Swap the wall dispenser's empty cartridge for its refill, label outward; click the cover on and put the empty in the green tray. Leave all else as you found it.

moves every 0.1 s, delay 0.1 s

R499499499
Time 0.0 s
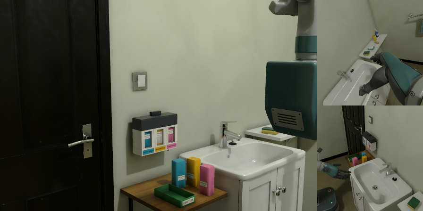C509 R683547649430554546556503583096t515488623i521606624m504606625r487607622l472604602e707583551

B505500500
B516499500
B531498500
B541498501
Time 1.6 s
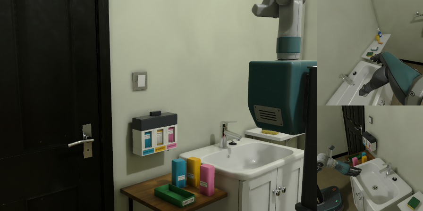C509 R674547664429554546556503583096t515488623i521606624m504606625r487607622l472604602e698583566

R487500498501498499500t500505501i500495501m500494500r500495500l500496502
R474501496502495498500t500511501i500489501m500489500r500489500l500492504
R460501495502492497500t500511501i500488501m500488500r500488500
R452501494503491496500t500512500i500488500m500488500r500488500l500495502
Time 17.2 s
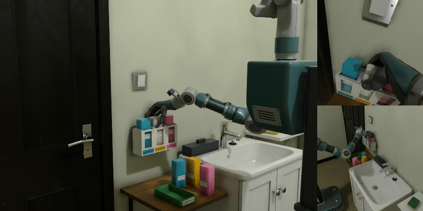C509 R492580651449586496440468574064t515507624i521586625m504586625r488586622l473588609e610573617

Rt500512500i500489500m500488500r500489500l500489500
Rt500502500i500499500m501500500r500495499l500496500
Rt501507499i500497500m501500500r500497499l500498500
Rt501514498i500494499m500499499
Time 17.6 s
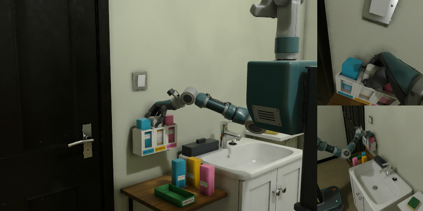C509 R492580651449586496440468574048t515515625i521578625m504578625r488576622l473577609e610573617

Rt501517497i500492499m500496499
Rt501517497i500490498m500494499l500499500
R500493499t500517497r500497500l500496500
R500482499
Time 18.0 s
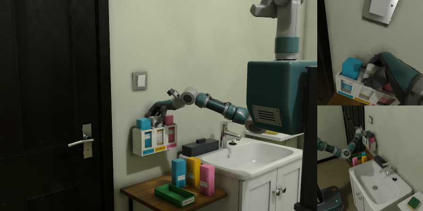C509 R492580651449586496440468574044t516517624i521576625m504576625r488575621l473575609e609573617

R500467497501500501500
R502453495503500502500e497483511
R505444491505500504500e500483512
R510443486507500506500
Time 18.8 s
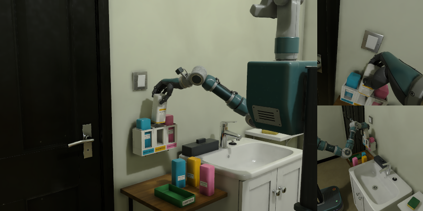C509 R502552637442581504444457570044t516517624i521575625m504576625r488575622l473573609e613571620

R528509447e518521490
R526518449e518522488
R520532455e519525484
R513546464499499498500
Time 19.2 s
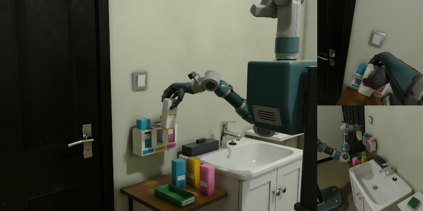C509 R512558618441581504444456570044t516517624i521575625m504576625r488575622l473573609e620580615

R505555475498499497500t499518497i500491499r500497499
R500559483497500497500
R497560488497500497500e517521480
R497560489497500497500e516518482
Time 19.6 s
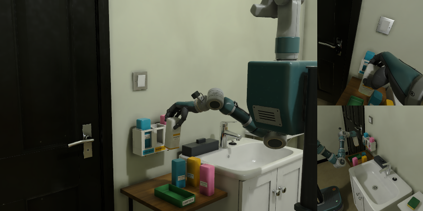C509 R513581610444583501443460572044t515517624i521575625m504576625r487575621l473573609e628590606

R497559490498500497500e515516482
R498559489498500497500e513515480
R498555490498500498500e510513482
R498549493497500498500e508510485
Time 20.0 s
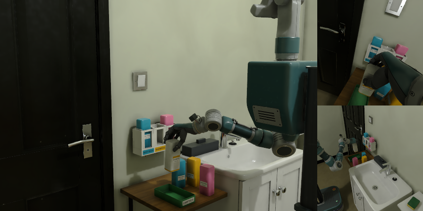C509 R513604606447585498441465573044t515517624i521575625m504576625r487575621l473573609e633596599

R499538496498500498500
R499525498
R500513498499500499500
R500505499
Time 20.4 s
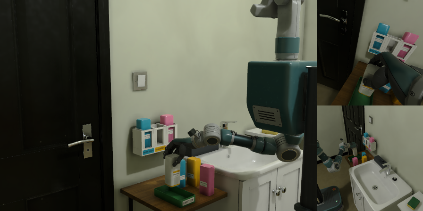C509 R512616605449586496440468573044t515517624i521575625m504576625r487575621l473573609e634598595

R500500499500500500500
hold
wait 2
R499510500500500499500
R498520500499500498500t498518497m500496500
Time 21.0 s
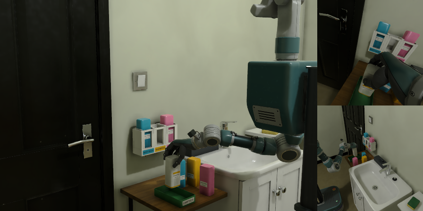C509 R512616606449586496440468574044t515517624i521575625m504576625r487575621l473573609e634599595

R497530500498500498500
R497530500498500498500
R498526500e498501498
R499517499e499500500
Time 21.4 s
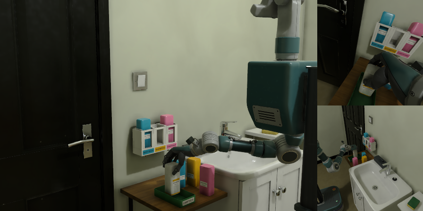C509 R511627606451587494439471574044t514517625i521575625m504576625r487575621l473573609e634600592

Re500500501
hold
R500503499
hold
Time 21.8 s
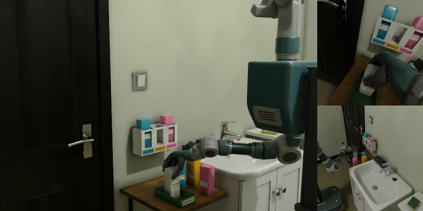C509 R511629606451587494440471574044t514517625i521575625m504576625r487575621l473573609e633600593

Rt500518497i499492499r501497500
Rt500509499i500496500m500498500r500499500
Rt499500500i501500500m500499500r499500500l500501500
R500501498t499499500i500501500m500501500r500501500
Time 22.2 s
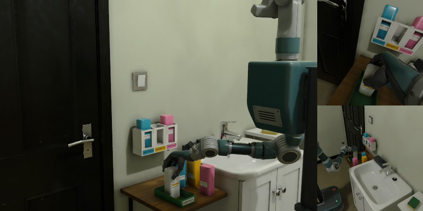C509 R511630606451587494439471574044t515517625i521576625m504576626r487575621l473573609e633600593

R500500498t499498500i500501500m500502500r500502500l500502500
R501493498t500498500i500502500m500503500r500503500l500503500
R502483497t500497500i500503500m500503500r500503500l500503500
R503471497500501500500t500493500i500508500m500508500r500508500l500512500
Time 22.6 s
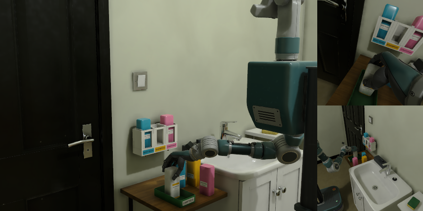C509 R511628606451587494439471574049t514514625i521578625m504579626r487578621l473576609e634599593

R505462498500504500500t500488500i500513500m500512500r500513500l500516499
R507465502500508499500t501488500i500513500m500512500r500513500l500515497
R509479508501514499500
R511493512501518499500l500503499
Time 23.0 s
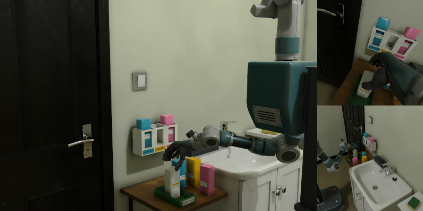C509 R514615607452587497445472579075t515502625i521592626m504592626r487592622l472593608e632600593

R512500514501520499500e494507485
R512500515501520499500
R511501515501520498500
R511501515501520498500
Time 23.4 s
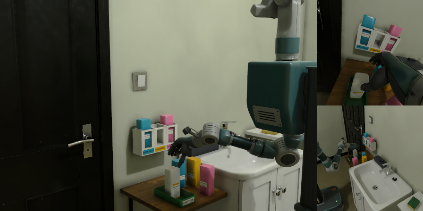C509 R519615614454588511468472590079t515500625i521593626m504593626r487593621l472595607e630602587

R510501514501519498500
R511501515501519499500
R511501515501520499500
R511501515501520499500
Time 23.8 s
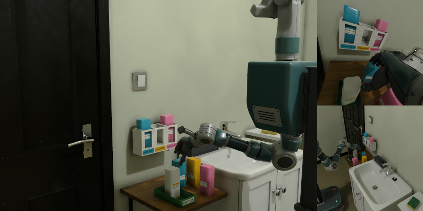C509 R523615621460589523492472596079t515500625i521593626m504593626r487593621l472595607e625604582

R510500514501520498500e483498495
R510500515501519498500
R510500516502519499500
R510501516501520499500
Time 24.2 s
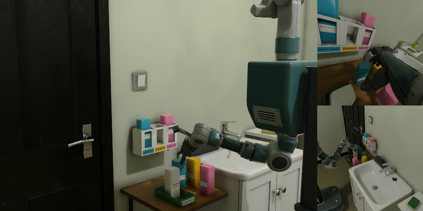C509 R528616628469589533518471594079t515500625i521593626m504593626r487593621l472595607e618603580

R510500515501520499500e480494501
R510500515501520498500e481491510
R510501516501519498500e483488516
R510500516501519499500e482487517
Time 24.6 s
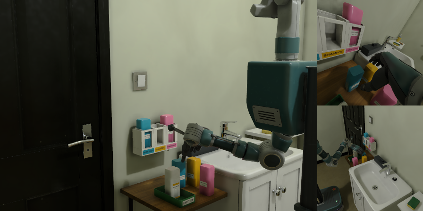C509 R532616635481589541542469585079t515500625i521593626m504593626r487593621l472595607e611600582

R510500516501520499500e482486517
R509500514501519499500e483486517
R508499512500516499500e485485516
R507499510500512499500e489487514
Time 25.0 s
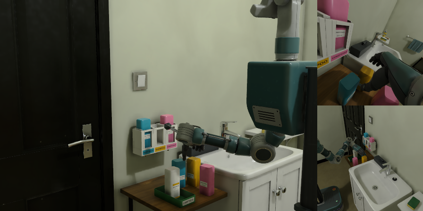C509 R536617642494589545562468571079t515500625i521593626m504593626r487593621l472595607e605594589

R505499508500509499500e491489511
R504500504501506499500e494493507
hold
R500500499500501500500
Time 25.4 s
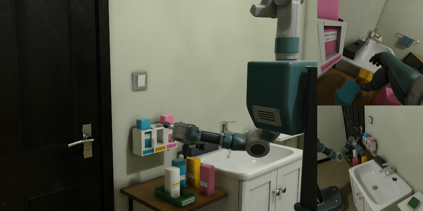C509 R539617645500589546570467563079t515500625i521593626m504593626r487593621l472595607e602592592

hold
hold
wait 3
R500499500
hold
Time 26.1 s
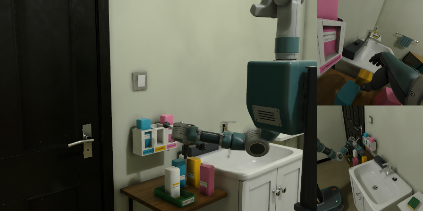C509 R538617645500589546570467563079t515500625i521593626m504593626r487593621l472595607e602591592

hold
hold
R501499499500496500500t500499500i500502500m500502500r500503500l500501499
R502499499500492501500
R504500500500487501500t500499500
